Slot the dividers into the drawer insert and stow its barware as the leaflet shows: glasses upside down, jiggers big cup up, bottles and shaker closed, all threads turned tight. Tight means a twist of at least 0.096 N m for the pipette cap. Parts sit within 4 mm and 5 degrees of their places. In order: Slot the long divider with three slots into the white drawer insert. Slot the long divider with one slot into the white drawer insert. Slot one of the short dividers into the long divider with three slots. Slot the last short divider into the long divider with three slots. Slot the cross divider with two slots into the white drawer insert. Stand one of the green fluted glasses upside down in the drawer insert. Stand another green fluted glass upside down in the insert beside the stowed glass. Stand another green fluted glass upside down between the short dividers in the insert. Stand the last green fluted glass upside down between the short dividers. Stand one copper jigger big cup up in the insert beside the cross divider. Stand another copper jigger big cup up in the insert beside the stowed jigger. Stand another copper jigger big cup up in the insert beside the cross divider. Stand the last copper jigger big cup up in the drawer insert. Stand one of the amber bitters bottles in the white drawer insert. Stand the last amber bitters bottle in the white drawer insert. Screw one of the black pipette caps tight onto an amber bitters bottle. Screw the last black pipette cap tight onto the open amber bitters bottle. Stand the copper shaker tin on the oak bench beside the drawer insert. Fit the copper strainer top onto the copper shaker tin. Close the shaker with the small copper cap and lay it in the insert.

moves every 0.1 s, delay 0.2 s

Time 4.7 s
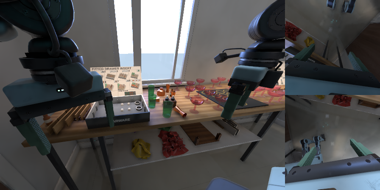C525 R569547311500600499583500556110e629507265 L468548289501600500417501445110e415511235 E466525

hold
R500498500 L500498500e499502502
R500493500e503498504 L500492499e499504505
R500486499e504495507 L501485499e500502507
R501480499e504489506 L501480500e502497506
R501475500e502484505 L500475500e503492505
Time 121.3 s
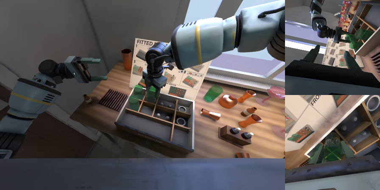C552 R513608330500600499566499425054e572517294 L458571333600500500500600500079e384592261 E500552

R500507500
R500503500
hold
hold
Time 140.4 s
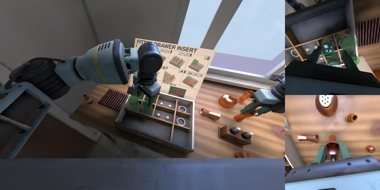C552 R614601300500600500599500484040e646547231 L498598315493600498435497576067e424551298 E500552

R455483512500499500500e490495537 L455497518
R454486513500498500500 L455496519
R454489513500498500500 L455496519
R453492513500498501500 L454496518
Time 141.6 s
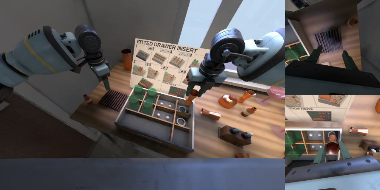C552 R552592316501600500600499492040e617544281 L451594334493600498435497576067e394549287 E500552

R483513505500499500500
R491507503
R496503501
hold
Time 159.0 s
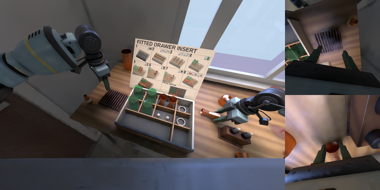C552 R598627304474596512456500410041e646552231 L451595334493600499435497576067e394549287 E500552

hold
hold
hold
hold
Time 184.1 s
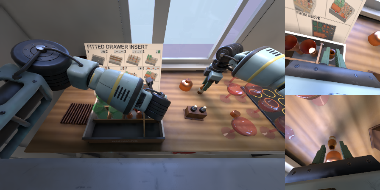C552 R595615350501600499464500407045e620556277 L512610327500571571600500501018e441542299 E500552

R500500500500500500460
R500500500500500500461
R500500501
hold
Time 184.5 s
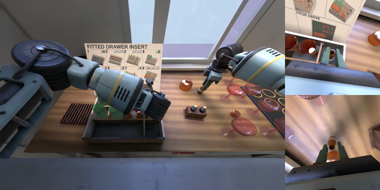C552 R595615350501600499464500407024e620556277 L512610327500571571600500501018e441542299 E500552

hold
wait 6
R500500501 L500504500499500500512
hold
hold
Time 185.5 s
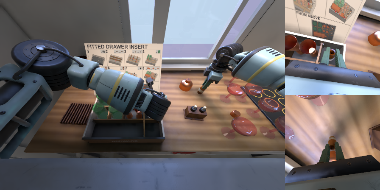C552 R595615350501600499464500407018e620556277 L512610327500571571600500500018e441542299 E500552

hold
R495494498 L499492499499500499500
R487483494500499500500 L497478499
R476477488e503489498 L488468498495500500500
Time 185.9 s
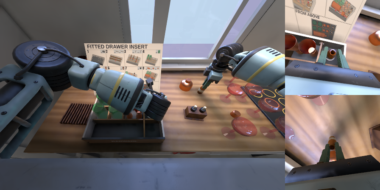C552 R595614350501600499464500407017e620556277 L512611327500571570600500500030e441542299 E500552

R464481481500499500500e502491499 L474465495489500500500
R457486477e499495502 L464465493485500500500
R455488476499498501500e497497503 L461467492484500500500
R455487476 L460468492484500500500
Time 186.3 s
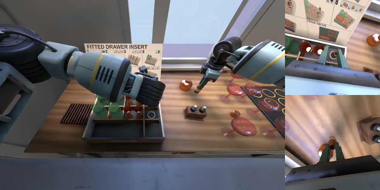C552 R582606343501600500466500406017e621553277 L504597326500579562600499501030e432534298 E500552

R455487477500498500500 L458470491483500500500
R455488477 L455476490483500501500
R454487477500499500500 L452482491483500501500
R454487476499498501500 L449490490482500500500e457502479
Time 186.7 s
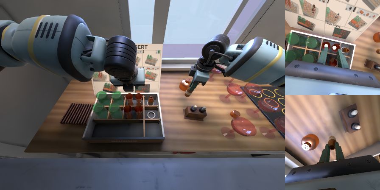C552 R562601333501600500468500405017e619552279 L486584322500592540600499501030e411526293 E500552

R455488477 L448498490482500500500e460504478
R455488477500498500500 L448503490483500500500
R455487477 L448506490484500501500
R455488477500499500500e472491517 L460506492488500501500
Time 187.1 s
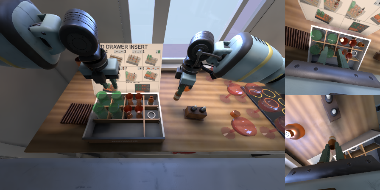C552 R540594321500600500471500404017e608550287 L460581316501599511600499500030e388528281 E500552

R455488477500498501500 L481503496494500500500
R456492477
R457499477500498500500
R466513482499498500500
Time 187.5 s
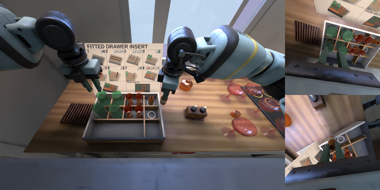C552 R523589311500600500473500404017e599547292 L450582314501600500600499500030e382530276 E500552

R483529492
R497535499500499501500
R502531500
R501522500
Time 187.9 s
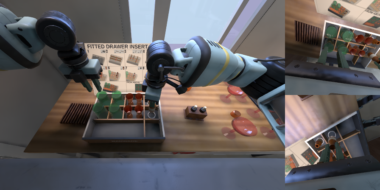C552 R511599305500600500475500403017e588552296 L450582314501600500600499500030e382530276 E500552

R500512500
R500505500
hold
hold
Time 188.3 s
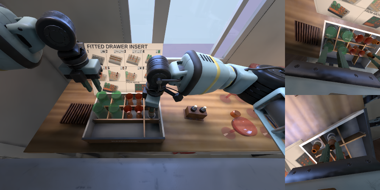C552 R511606305500600500476500403017e588556296 L450582314501600500600499500030e382530276 E500552

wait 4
R501504501499500500500
R502509502498500500500
R502509502
R501506501499500500500
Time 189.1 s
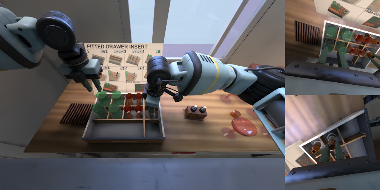C552 R511607305500600499476499403017e588557296 L450582314501600500600499500030e382530276 E500552

R500504500
R500503499
R500503500
R500503500
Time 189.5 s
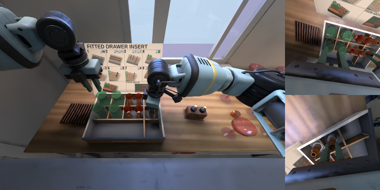C552 R512610306500600497476497403017e588558296 L450582314500600500600500500030e382530276 E500552

R500504500
R500505500
R500505500
R500505500
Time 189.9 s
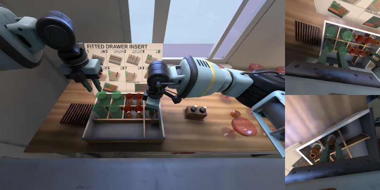C552 R512611306500600497476498403017e588559295 L450582314500600500600500500030e382530276 E500552

hold
R500503500
hold
hold
R500503500500500500512
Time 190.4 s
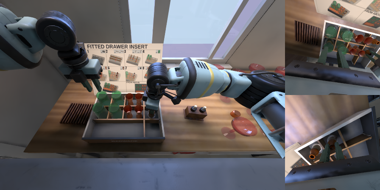C552 R512612306500600498476498403017e588559295 L450582314500600500600500500030e382530276 E500552

hold
hold
hold
R502492500
R504480500500499501500
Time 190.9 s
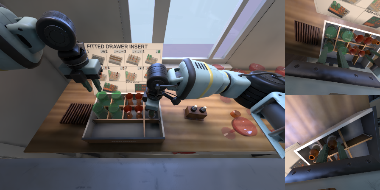C552 R512613306500600498476498403029e588560295 L450582314500600500600500500030e382530276 E500552

R512475500500494500510
R524480501500488500500
R533487502500484500500
R536490502500483500500e532490486
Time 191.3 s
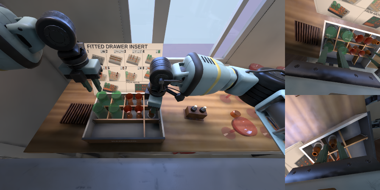C552 R514606306500600498480498402036e591556295 L450582314501600500600499500030e382530276 E500552

R536492502501483500500
R535494502501483500500
R535496501500482500500
R535497502500483500500
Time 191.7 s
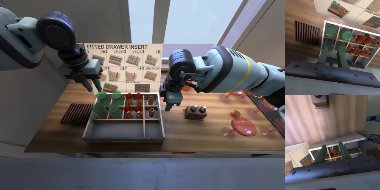C552 R531601307500600499508499400039e608552287 L450582314501600500600499500030e382531276 E500552

R536500502500483499500
R536502502500483499500
R535503502500483500500
R535504502501483500500
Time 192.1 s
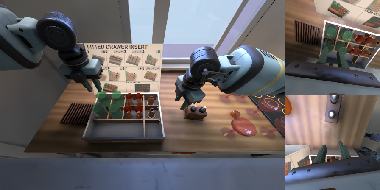C552 R547601308500600499534499406039e620552278 L450582314501600500600499500030e382530276 E500552

R532507502501484500500
R525511501500488500500
R516511501500492499500
R508507501500496499500
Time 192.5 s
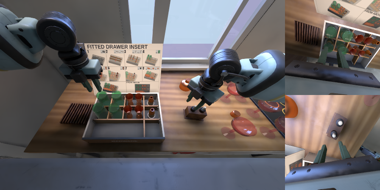C552 R560603309500600500554500416039e627552270 L450582314501600500600499500030e382530276 E500552

R503503500
R501501500500500500500
hold
hold
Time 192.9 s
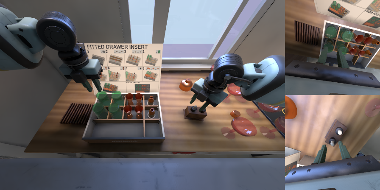C552 R565606309500600500560500420039e630553267 L450582314501600500600499500030e382530276 E500552

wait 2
R501510500e501500499
R501519501500499501500
R501519501
R501514500
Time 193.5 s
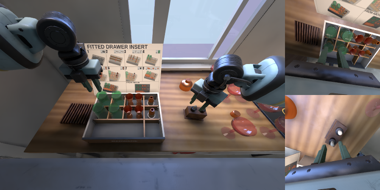C552 R565609309500600500560500420039e630554267 L450582314500600500600500500030e382530276 E500552

R500509500
R500506500
hold
R500501500
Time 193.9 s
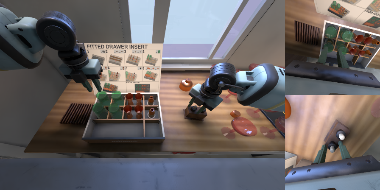C552 R565614309499600500561500421039e630556266 L450582314500600500600500500030e382530276 E500552

R500500500500500500460
hold
hold
hold
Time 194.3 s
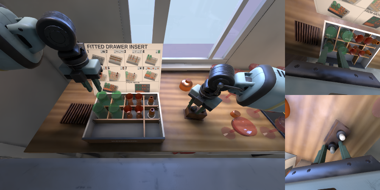C552 R565615309499600500561500421034e630556266 L450582314500600500600500500030e382530276 E500552

hold
hold
R500486500
R499471500
R497466500
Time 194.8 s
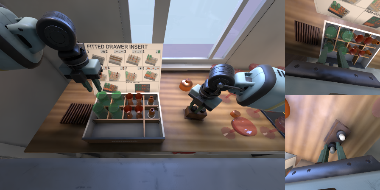C552 R565614309499600500561500421024e630556266 L450582314500600500600500500030e382530276 E500552

R493469501499498500500
R480477506499492500500
R466485510500486500500e476493528
R458492512500483500500e470494532
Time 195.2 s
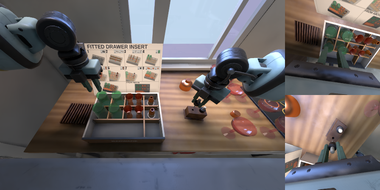C552 R563600310499600499563500422024e629552268 L450582314500600500600500500030e382530276 E500552

R456496513500482500500
R456497513500482500500
R457497513501483500500
R456497513501483500500
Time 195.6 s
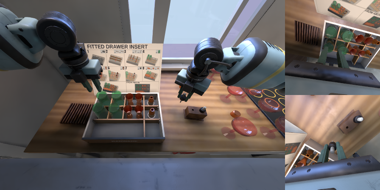C552 R545597315500600499581499441024e616549281 L450582314500600500600500500030e382530276 E500552

R456497513500482500500
R457497512500482501500
R459498512500483501500
R467504510501487500500
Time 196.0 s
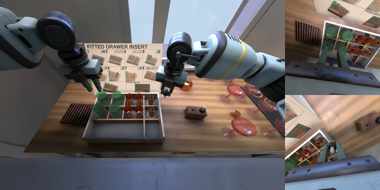C552 R525596321500600499594499465024e599549292 L450582314500600500600500500030e382530276 E500552

R477510506501491500500
R488509504500495500500
R495504502500498500500
hold
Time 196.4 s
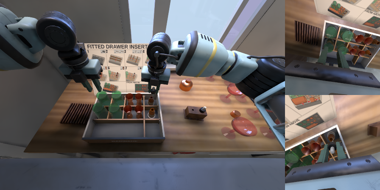C552 R512598324500600499599500483024e584550298 L450582314500600500600500500030e382530276 E500552

hold
R500500500
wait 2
R500510500504500500500
R501519499508500499500
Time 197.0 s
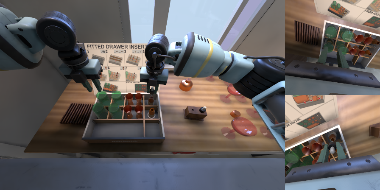C552 R511598325500600499599500484024e583550298 L450582314500600500600500500030e382530276 E500552

R501520499508500499500
R500516500506500499500
R500512500505500499500
R500509500504498499500
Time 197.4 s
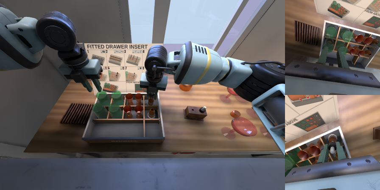C552 R511606324501600509599500484024e585553297 L450582314500600500600500500030e382530276 E500552

R501506500502492499500
R501504500500483498500
R500502501499468495500e499493501
R500501501499455493500
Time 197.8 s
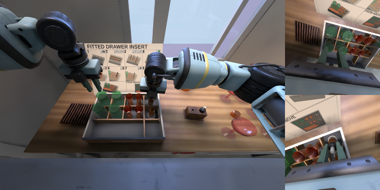C552 R512609324502599514600499497024e586554297 L450582314500600500600500500030e382530276 E500552

R500501501499450493500
R500501501498452494500
R500500501495464497500
R500500501491478499500
